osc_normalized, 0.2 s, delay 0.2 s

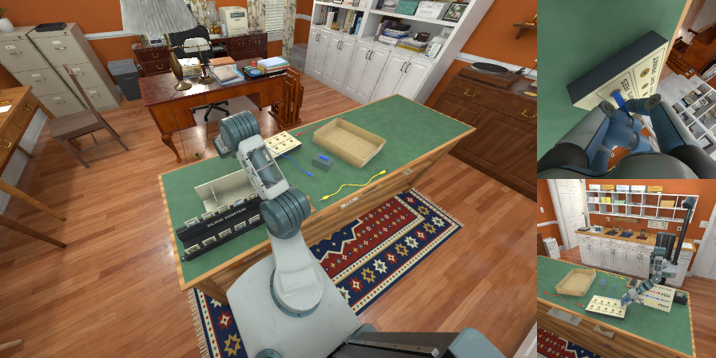R 710 -222 80, 35 -66 -66, 31 -59 75, 0, tips 0 19 132, 9 0 156, 0 -19 97, -10 0 156. Base. Head -30 50. Camera 6 125 754, 57 -32 -76, -49 -87 0

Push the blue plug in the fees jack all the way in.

[-0.001, 0.006, 0.004, 0.000, 0.000, 0.000, 1.00, 0.000, 0.000, 0.000, 0.065, 0.000, 0.058, 0.000, 0.000, 0.000, -0.060, 0.000, 0.052, 0.000, 0.000, 0.000, 0.000, 0.000]
